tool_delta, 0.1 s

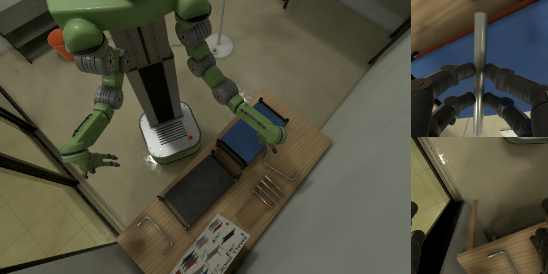R -452 1064 239, 0 100 0, 92 0 39, 126, tips 18 -74 147, 18 74 147, -18 74 147, -18 -74 147. L 356 1159 436, 9 94 32, -95 18 -27, 6, tips 18 11 145, 18 -11 146, -18 -11 145, -18 11 145. Base. Camera 1303, 3 94 35, 100 -3 0

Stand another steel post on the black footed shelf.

R500500500 L498506496505496518494t500485493i500524488m500523488r500478489 B500500500
